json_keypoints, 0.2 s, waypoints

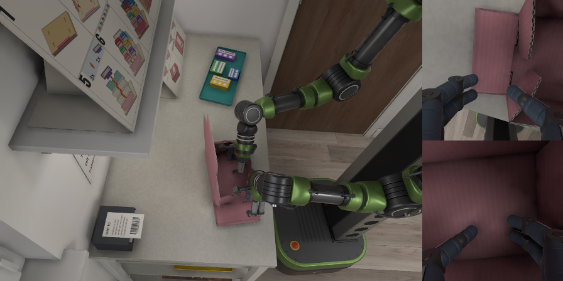R 515 -40 821, 14 -1 -99, 6 -100 2, 40, tips 0 -29 146, 12 28 146, -12 29 147. L 487 135 865, 7 9 -99, 9 -99 -8, 39, tips 0 28 145, 12 -28 147, -12 -28 146. Base. Camera 711 508 1823, -10 -55 -83, -99 8 7
{"right": {"points": [498.0, -38.6, 939.7, 513.1, -10.0, 820.3, 516.9, -70.1, 821.6], "thumb": [0.0, -29.1, 145.7], "index": [11.5, 27.6, 146.4], "middle": [-11.5, 28.8, 146.5]}, "left": {"points": [478.2, 124.2, 984.0, 489.6, 105.3, 862.4, 484.6, 163.7, 867.1], "thumb": [0.0, 28.2, 144.9], "index": [11.5, -27.6, 146.6], "middle": [-11.5, -27.8, 146.2]}, "base": [0.0, 0.0, 0.000]}

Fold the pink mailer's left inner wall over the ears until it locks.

{"right": {"points": [496.8, -40.8, 925.0, 512.0, -11.6, 805.6, 516.0, -72.8, 807.0], "thumb": [0.0, -29.6, 146.5], "index": [11.5, 27.4, 146.3], "middle": [-11.5, 30.6, 148.7]}, "left": {"points": [480.0, 98.5, 982.0, 480.7, 79.3, 859.9, 476.1, 138.2, 865.1], "thumb": [0.0, 29.2, 145.9], "index": [11.5, -27.8, 146.1], "middle": [-11.5, -27.4, 146.3]}}
